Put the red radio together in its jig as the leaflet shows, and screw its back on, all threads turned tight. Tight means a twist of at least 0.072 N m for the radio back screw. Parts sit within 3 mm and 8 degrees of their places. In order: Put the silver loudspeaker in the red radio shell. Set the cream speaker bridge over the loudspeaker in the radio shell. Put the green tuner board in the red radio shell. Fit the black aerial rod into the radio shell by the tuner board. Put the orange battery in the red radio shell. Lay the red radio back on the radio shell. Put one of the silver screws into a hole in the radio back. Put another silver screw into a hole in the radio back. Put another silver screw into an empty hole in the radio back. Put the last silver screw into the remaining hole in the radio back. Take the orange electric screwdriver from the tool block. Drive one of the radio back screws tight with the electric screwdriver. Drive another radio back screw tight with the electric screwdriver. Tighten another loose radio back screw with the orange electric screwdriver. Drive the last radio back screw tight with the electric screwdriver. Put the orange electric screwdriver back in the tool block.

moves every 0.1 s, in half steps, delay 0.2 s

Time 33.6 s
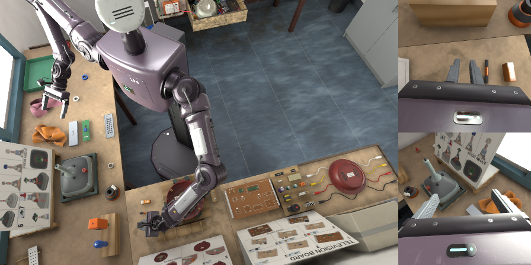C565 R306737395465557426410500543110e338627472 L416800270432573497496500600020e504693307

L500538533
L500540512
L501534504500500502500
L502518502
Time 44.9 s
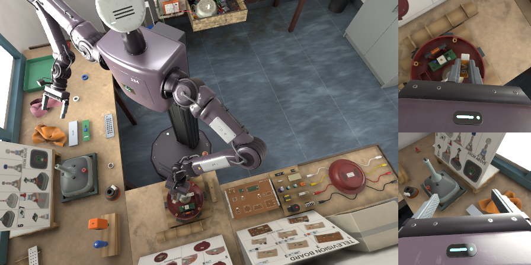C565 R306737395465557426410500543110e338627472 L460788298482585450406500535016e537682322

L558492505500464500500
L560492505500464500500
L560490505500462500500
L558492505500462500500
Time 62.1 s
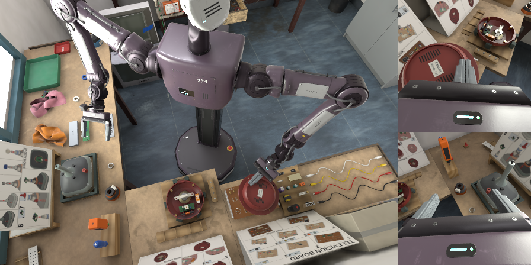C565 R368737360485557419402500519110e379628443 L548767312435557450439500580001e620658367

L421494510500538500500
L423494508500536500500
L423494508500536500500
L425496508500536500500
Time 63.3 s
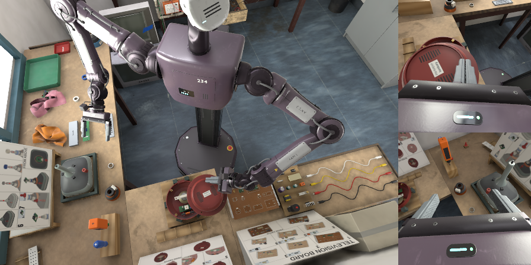C565 R367737360485557419402500519110e379627443 L496766317419557516519499598001e607684345

L493566503
L504546503500500500500
L504518503
hold
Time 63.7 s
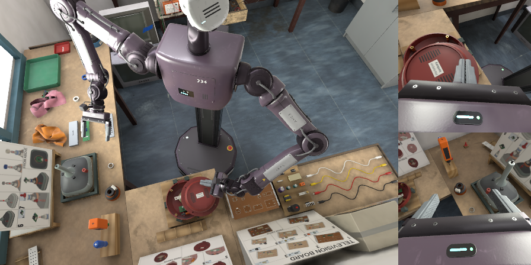C565 R367737360485557419402500519110e379627443 L492781317421557523528500596001e597693337

hold
hold
hold
hold
L504498501
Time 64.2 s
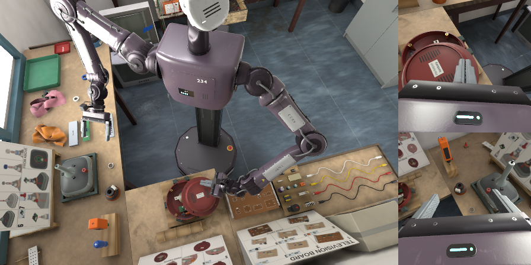C565 R367737360485557419402500519110e379627443 L492782317421557523527499596001e596695337

hold
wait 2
L478502498498502502500
L454504495496506501500
L436504494493508503500
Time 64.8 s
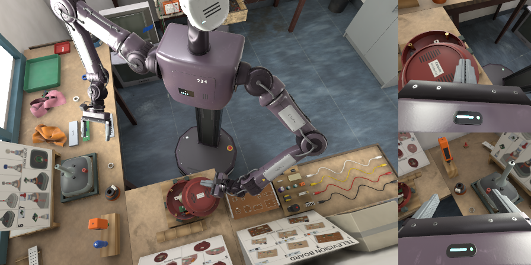C565 R367737360485557419402500519110e379627443 L492782317421557523527500596001e596695337

L428504491491508502500
L436504492494506501500
L454504495496504501500
L478508500
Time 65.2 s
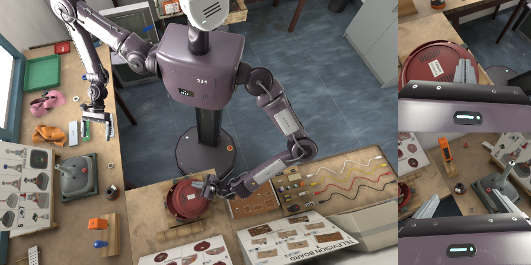C565 R367737360485557419402500519110e379627443 L479783315422557524532504595001e587699332

L496510501
L504512501
L502514500
L502514500
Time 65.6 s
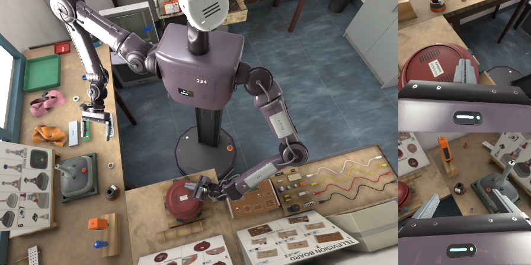C565 R367737360485557419402500519110e379627443 L472785315422557525534505594001e582702330

L502512502
L502508500
hold
hold
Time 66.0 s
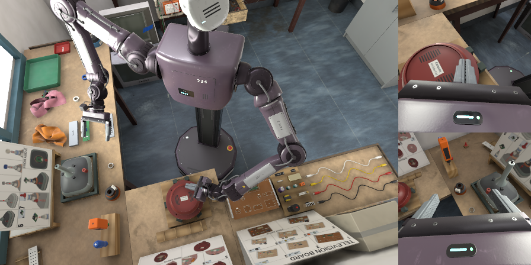C565 R367737360485557419402500519110e379627443 L472788315422557525534506594001e580703330

hold
L502500502
L502498502500500500512
hold
hold
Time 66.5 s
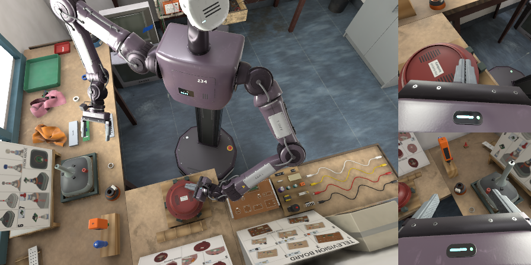C565 R367737360485557419402500519110e379627443 L472788315422557525534506594001e580704330

hold
hold
hold
L502496500
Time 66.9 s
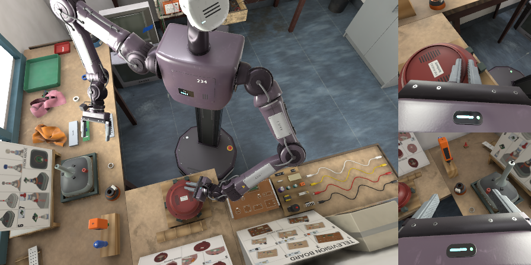C565 R367737360485557419402500519110e379627443 L472788315422557525534506594013e580704330

L502484500
L502470500
L502464500
L502468502
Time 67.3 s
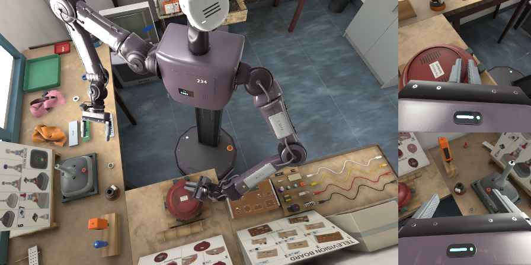C565 R367737360485557419402500519110e379627443 L472786315422557525534506594013e581703330

L502480500
L502492502
hold
hold
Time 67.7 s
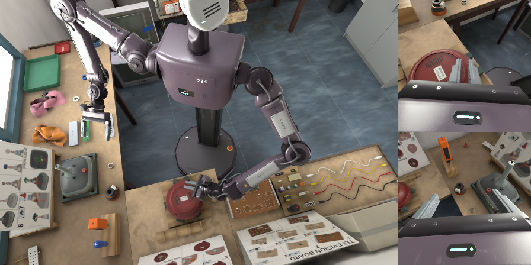C565 R367737360485557419402500519110e379627443 L472781315422557525534506594013e583700330

hold
B501495494
B501486483
B502475470
B503465460
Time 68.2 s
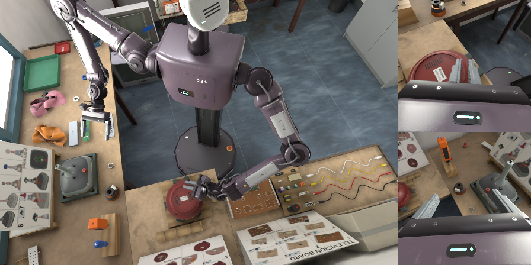C565 R366737362484557420402500520110e378627444 L470781315422557526535506593013e582700329

B503457451
B503451443
B503447438
B503445435
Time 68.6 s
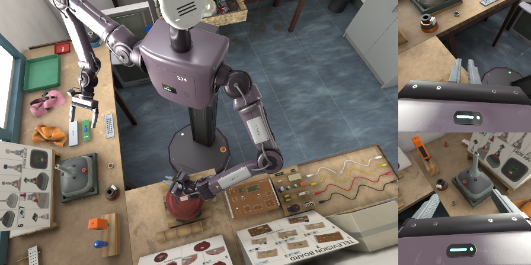C565 R343738383473557423405500533110e368628461 L440781323426557536547505588013e557700323

B502445434
B502446435
B502449439
B503454446
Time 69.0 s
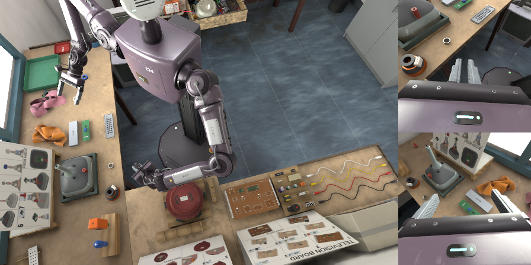C565 R317738421459557429414500551110e356627491 L400781343435557550564506577013e515700319

B503461454
B502469464
B502479474
B501489486
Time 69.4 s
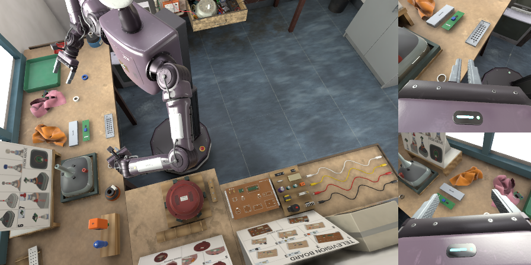C565 R300738455448557436423500563110e351627519 L370781365444557560575505566013e479700323

hold
hold
hold
hold
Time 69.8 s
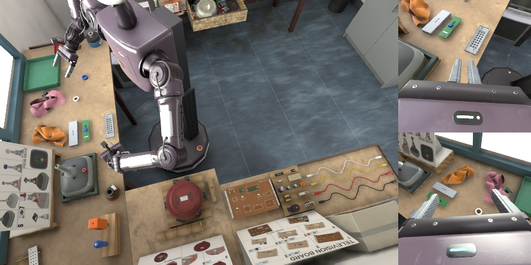C565 R298737462446557438425500566110e351627527 L365781369446557562577506563013e468700325

hold
hold
hold
hold
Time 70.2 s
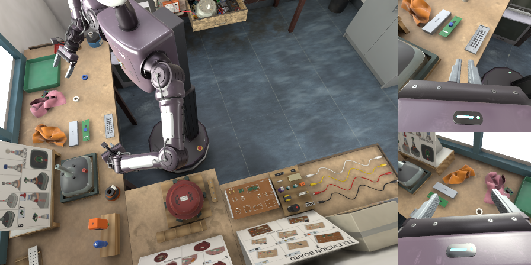C565 R298737462446557439425500566110e351627527 L365781369446557562577506563013e468700325

hold
hold
L502474500
L504452499500498500504
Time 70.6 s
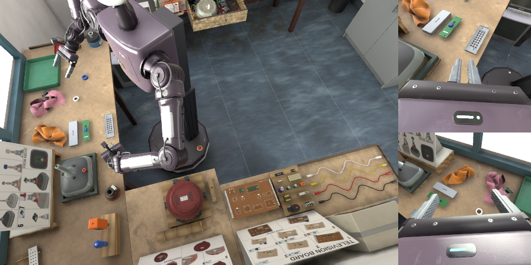C565 R298737462446557439425500566110e351627527 L365781369446557562577506563013e468700325

L524458490500488498500
L546476484499476496500
L559492479499468496500
L564504475501464496500
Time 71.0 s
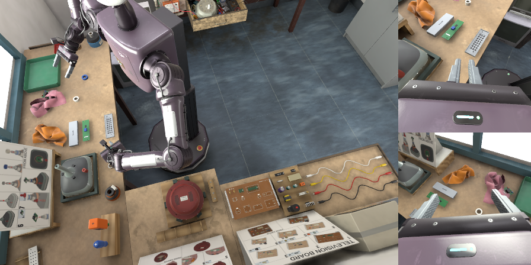C565 R298738462446557439425500566110e351627527 L368773368443558558573505568017e473697324

L564510475501464494500
L562510475499464494500
L562510473499466494500
L564510473501466496500
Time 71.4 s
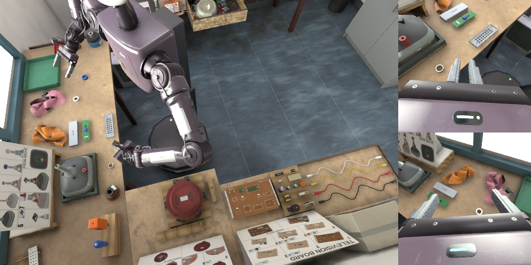C565 R299737462446557439425500566110e351627527 L381774363432561541553502585017e491692326

L566508474501464496500
L566508476499464494500
L566510476499464494500
L566510474501466494500
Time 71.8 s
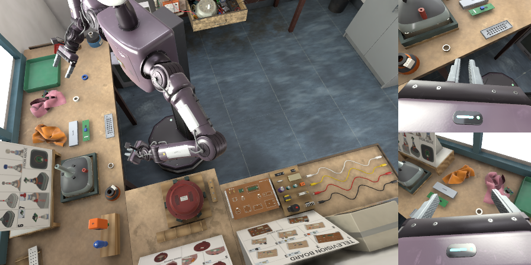C565 R298737462446557439425500566110e351627527 L395776357426564521528500596017e503685330

L566510474501466494500
L566510476501464496500
L566510476501464496500
L568510476501464494500
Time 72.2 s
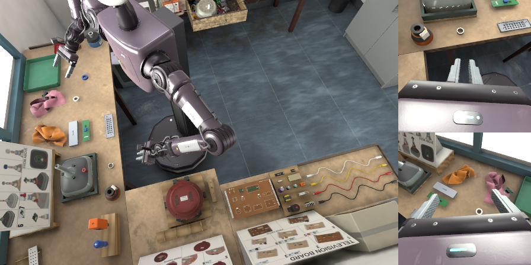C565 R298737462446557439425500566110e350627527 L409778351426567502502499600017e510678333

L568508474501464494500
L568508474501464496500
L568510476501466496500
L568510476501464494500
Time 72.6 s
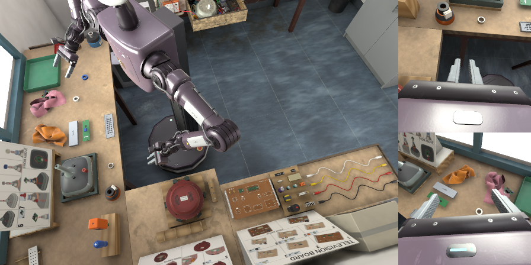C565 R298737462446557439425500566110e350628527 L424781345431570483474499597017e514673335

L570510476501464494500
L570510476501464496500
L570510476503464496500
L570508476503464494500
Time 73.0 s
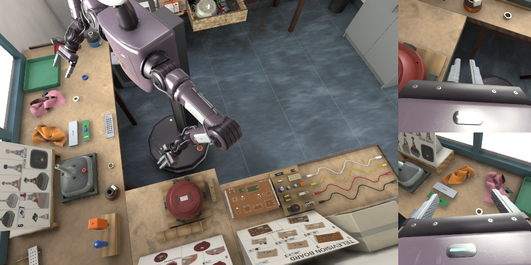C565 R298737462446557439425500566110e350628527 L439783340441573466449499586017e515671336

L570510476503464494500
L570510476503466496500
L571508479503466496500
L571508479503464496500
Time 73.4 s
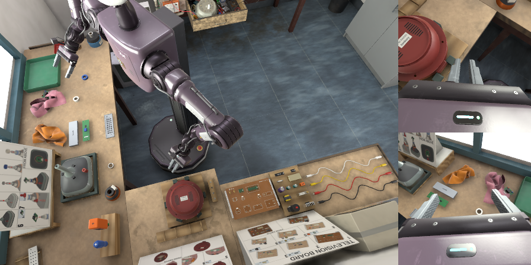C565 R298737462446557439425500566110e350628527 L454785334454576454428499569017e516670336

L571510479505464497500
L571510479504464499500
L571508481504464499500
L571508481505464497500
